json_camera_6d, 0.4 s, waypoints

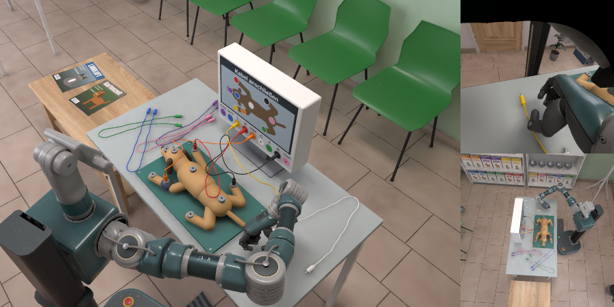R 85 308 1261, 0 92 39, -100 1 -3, 13, tips 17 27 107, 17 67 108, 7 44 74, -10 40 66, -22 39 60. Base. Camera 1209, 0 -67 -74
{"arm": {"position": [0.085, 0.308, 1.261], "rotation": [0.031, 0.386, -0.922, -1.000, 0.014, -0.028], "gripper": 0.013, "thumb": [0.017, 0.027, 0.107], "index": [0.017, 0.067, 0.108], "middle": [0.007, 0.044, 0.074], "ring": [-0.010, 0.040, 0.066], "little": [-0.022, 0.039, 0.060]}, "base": [0.000, 0.000, 0.000]}

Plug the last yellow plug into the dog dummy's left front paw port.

{"arm": {"position": [0.077, 0.328, 1.262], "rotation": [-0.250, 0.326, -0.911, -0.958, -0.217, 0.185], "gripper": 0.014, "thumb": [0.017, 0.027, 0.107], "index": [0.017, 0.067, 0.108], "middle": [0.007, 0.044, 0.074], "ring": [-0.010, 0.040, 0.066], "little": [-0.021, 0.039, 0.060]}, "base": [0.000, 0.000, 0.000]}
